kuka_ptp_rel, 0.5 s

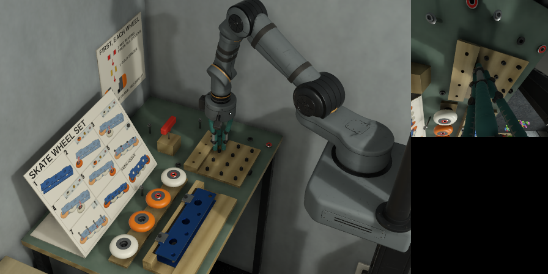R joints 21 -1 57 110 -3 15 5, 533 -170 30, 0 0 -100, -49 -87 0, 17. Torso joints 913. Base. Camera -27 1135 1304, 32 -68 -66, -90 -43 1

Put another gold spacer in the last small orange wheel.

PTP_REL {A1 -7.65, A2 -1.95, A3 -7.63, A4 5.29, A5 -1.11, A6 2.73, A7 9.32}
GRIP(0.0)
